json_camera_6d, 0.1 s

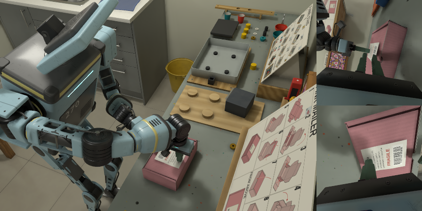R 90 223 1197, 8 71 70, -89 -27 37, 0. L -23 162 1239, 68 59 -43, -9 66 75, 16. Base. Camera 1085, -7 -71 -70
{"right": {"position": [0.090, 0.223, 1.197], "rotation": [-0.449, 0.653, -0.609, -0.890, -0.267, 0.370], "gripper": 0.000}, "left": {"position": [-0.023, 0.162, 1.239], "rotation": [-0.723, 0.472, -0.505, -0.095, 0.656, 0.749], "gripper": 0.016}, "base": [0.000, 0.000, 0.000]}

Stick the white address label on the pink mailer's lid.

{"right": {"position": [0.092, 0.229, 1.202], "rotation": [-0.447, 0.656, -0.608, -0.891, -0.267, 0.367], "gripper": 0.000}, "left": {"position": [-0.032, 0.155, 1.245], "rotation": [-0.722, 0.472, -0.506, -0.095, 0.656, 0.749], "gripper": 0.016}, "base": [0.000, 0.000, 0.000]}
